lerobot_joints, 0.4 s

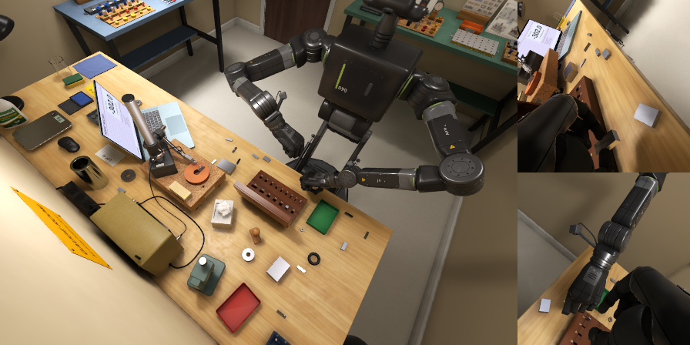R joints 67 40 -58 107 101 -75 -35, 393 -61 997, -3 10 -99, -10 99 11, 10, tips 15 29 124, 16 65 125, 7 44 74, -10 40 66, -22 39 59. L joints 93 35 -130 113 43 -13 17, 380 44 806, 23 -6 -97, -2 100 -7, 4, tips 17 -33 106, 18 -59 108, 6 -44 66, -10 -41 59, -21 -40 53. Torso joints 304. Base. Camera 926 139 1712, -45 -29 -84, -59 80 4
{"right_j1.pos": 67.0, "right_j2.pos": 39.6, "right_j3.pos": -57.8, "right_j4.pos": 107.3, "right_j5.pos": 101.1, "right_j6.pos": -75.0, "right_j7.pos": -34.7, "right_grip.pos": 10, "right_thumb_x.pos": 15.2, "right_thumb_y.pos": 29.1, "right_thumb_z.pos": 124.1, "right_index_x.pos": 15.6, "right_index_y.pos": 64.7, "right_index_z.pos": 125.0, "right_middle_x.pos": 6.6, "right_middle_y.pos": 43.7, "right_middle_z.pos": 74.3, "right_ring_x.pos": -9.7, "right_ring_y.pos": 40.3, "right_ring_z.pos": 65.9, "right_little_x.pos": -21.8, "right_little_y.pos": 39.3, "right_little_z.pos": 59.2, "left_j1.pos": 92.8, "left_j2.pos": 34.9, "left_j3.pos": -129.9, "left_j4.pos": 112.6, "left_j5.pos": 42.6, "left_j6.pos": -13.2, "left_j7.pos": 17.2, "left_grip.pos": 4, "left_thumb_x.pos": 17.3, "left_thumb_y.pos": -32.6, "left_thumb_z.pos": 106.4, "left_index_x.pos": 18.2, "left_index_y.pos": -58.9, "left_index_z.pos": 107.7, "left_middle_x.pos": 6.5, "left_middle_y.pos": -44.4, "left_middle_z.pos": 66.0, "left_ring_x.pos": -9.6, "left_ring_y.pos": -41.2, "left_ring_z.pos": 58.5, "left_little_x.pos": -21.3, "left_little_y.pos": -40.2, "left_little_z.pos": 53.2, "t1.pos": 303.7, "forward.pos": 0.0, "left.pos": 0.0, "turn_left.pos": 0.0}

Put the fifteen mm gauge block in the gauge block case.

{"right_j1.pos": 71.0, "right_j2.pos": 35.0, "right_j3.pos": -61.0, "right_j4.pos": 104.4, "right_j5.pos": 100.0, "right_j6.pos": -81.0, "right_j7.pos": -36.1, "right_grip.pos": 11, "right_thumb_x.pos": 15.4, "right_thumb_y.pos": 29.0, "right_thumb_z.pos": 124.1, "right_index_x.pos": 15.5, "right_index_y.pos": 64.9, "right_index_z.pos": 125.0, "right_middle_x.pos": 6.6, "right_middle_y.pos": 43.6, "right_middle_z.pos": 74.4, "right_ring_x.pos": -9.8, "right_ring_y.pos": 40.6, "right_ring_z.pos": 65.8, "right_little_x.pos": -21.6, "right_little_y.pos": 39.2, "right_little_z.pos": 59.2, "left_j1.pos": 80.4, "left_j2.pos": 43.3, "left_j3.pos": -114.4, "left_j4.pos": 117.6, "left_j5.pos": 32.7, "left_j6.pos": -24.1, "left_j7.pos": 31.1, "left_grip.pos": 2, "left_thumb_x.pos": 17.3, "left_thumb_y.pos": -33.7, "left_thumb_z.pos": 105.6, "left_index_x.pos": 18.8, "left_index_y.pos": -55.7, "left_index_z.pos": 105.9, "left_middle_x.pos": 6.4, "left_middle_y.pos": -44.6, "left_middle_z.pos": 66.0, "left_ring_x.pos": -9.6, "left_ring_y.pos": -41.4, "left_ring_z.pos": 58.4, "left_little_x.pos": -21.0, "left_little_y.pos": -40.2, "left_little_z.pos": 53.2, "t1.pos": 304.5, "forward.pos": -0.1, "left.pos": 0.0, "turn_left.pos": 0.0}
